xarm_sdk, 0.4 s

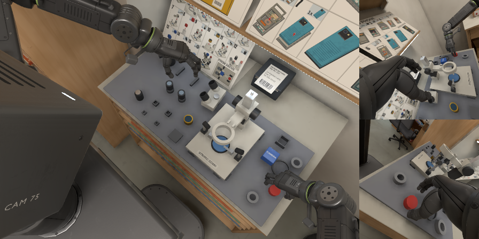R 426 -256 51, 0 0 -100, -1 100 0, 58, tips 13 4 104, 20 75 105, 6 75 105, -9 34 55, -18 33 50. L 434 153 300, 2 -28 -96, -63 74 -23, 59, tips 13 -3 104, 20 -75 106, 5 -75 105, -8 -34 55, -17 -33 50. Base. Camera 144 -141 883, 28 32 -91, 68 -73 -5
right.set_servo_cartesian([426.2, -255.8, 50.8, -180.0, 0.0, -179.4])
right.set_gripper_position(609)
right.move_thumb(12.7, 4.3, 104.4)
right.move_index(19.7, 74.7, 105.2)
right.move_middle(5.7, 74.7, 105.4)
right.move_ring(-8.6, 34.0, 55.2)
right.move_little(-18.3, 32.9, 49.9)
left.set_servo_cartesian([434.1, 153.4, 299.7, -166.7, -9.2, -141.7])
left.set_gripper_position(625)
left.move_thumb(12.6, -3.2, 104.1)
left.move_index(20.2, -74.7, 105.6)
left.move_middle(5.1, -75.5, 105.1)
left.move_ring(-8.0, -34.0, 55.1)
left.move_little(-17.4, -33.2, 49.7)
base.move(0.0, 0.0, 0.0)

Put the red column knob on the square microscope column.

right.set_servo_cartesian([425.7, -255.1, 51.3, -179.9, 0.1, -179.4])
right.set_gripper_position(613)
right.move_thumb(12.8, 4.1, 104.4)
right.move_index(19.7, 74.8, 105.2)
right.move_middle(5.6, 74.8, 105.5)
right.move_ring(-8.6, 34.0, 54.6)
right.move_little(-18.1, 32.9, 49.9)
left.set_servo_cartesian([403.2, 189.2, 276.8, -165.0, -1.3, -155.9])
left.set_gripper_position(627)
left.move_thumb(12.9, -2.4, 104.3)
left.move_middle(5.1, -75.9, 105.1)
left.move_ring(-8.1, -34.0, 54.7)
left.move_little(-17.8, -33.2, 49.3)
